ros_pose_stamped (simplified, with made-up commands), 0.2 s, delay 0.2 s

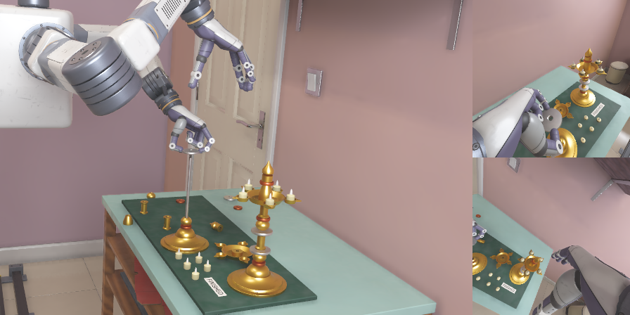R 392 -343 1294, 0 0 -100, 100 0 0, 96, tips 15 -12 123, 21 106 124, 4 106 125, -13 107 122, -28 104 102. L 437 -79 1069, -15 -41 -90, -94 34 0, 25, tips 16 -19 107, 16 -74 107, 6 -45 63, -10 -42 56, -22 -41 51. Base. Camera -83 -1474 1440, 41 88 -24, 91 -40 8
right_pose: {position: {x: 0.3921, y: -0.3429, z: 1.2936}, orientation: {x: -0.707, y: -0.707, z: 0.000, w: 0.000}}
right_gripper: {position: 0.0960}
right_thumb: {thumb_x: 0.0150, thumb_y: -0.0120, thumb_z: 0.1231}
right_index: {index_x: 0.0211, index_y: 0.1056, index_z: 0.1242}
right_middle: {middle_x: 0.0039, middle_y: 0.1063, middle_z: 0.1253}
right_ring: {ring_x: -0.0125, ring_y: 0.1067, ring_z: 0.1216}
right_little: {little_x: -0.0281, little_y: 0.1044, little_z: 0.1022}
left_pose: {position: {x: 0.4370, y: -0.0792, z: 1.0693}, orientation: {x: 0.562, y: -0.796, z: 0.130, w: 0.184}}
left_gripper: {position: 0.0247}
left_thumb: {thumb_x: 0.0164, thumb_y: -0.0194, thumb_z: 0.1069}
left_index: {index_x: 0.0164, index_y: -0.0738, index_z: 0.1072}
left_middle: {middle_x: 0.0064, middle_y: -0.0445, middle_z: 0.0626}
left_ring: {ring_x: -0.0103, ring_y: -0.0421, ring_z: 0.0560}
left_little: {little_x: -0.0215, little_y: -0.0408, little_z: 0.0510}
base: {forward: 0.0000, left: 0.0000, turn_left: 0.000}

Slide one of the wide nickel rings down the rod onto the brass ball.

right_pose: {position: {x: 0.3922, y: -0.3427, z: 1.2937}, orientation: {x: -0.707, y: -0.707, z: 0.000, w: 0.000}}
left_pose: {position: {x: 0.4373, y: -0.0790, z: 1.0325}, orientation: {x: 0.563, y: -0.795, z: 0.130, w: 0.184}}
left_gripper: {position: 0.0094}
left_thumb: {thumb_x: 0.0168, thumb_y: -0.0304, thumb_z: 0.1042}
left_index: {index_x: 0.0178, index_y: -0.0639, index_z: 0.1041}
left_middle: {middle_x: 0.0064, middle_y: -0.0445, middle_z: 0.0625}
left_ring: {ring_x: -0.0101, ring_y: -0.0419, ring_z: 0.0563}
left_little: {little_x: -0.0211, little_y: -0.0408, little_z: 0.0511}
